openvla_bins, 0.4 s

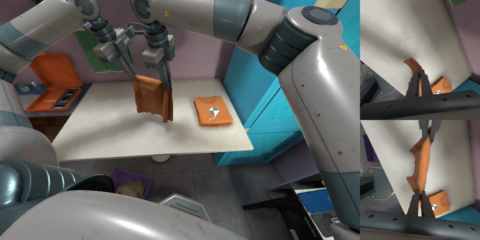R -52 -146 508, 8 54 84, 39 -79 47, 8. L -209 -196 549, 22 50 84, 39 -83 40, 7. Base. Head 18 50. Camera 569, 0 -64 -77

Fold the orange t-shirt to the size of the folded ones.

139 117 135 133 127 121 13 138 119 134 133 126 122 11 128 128 128 128 128
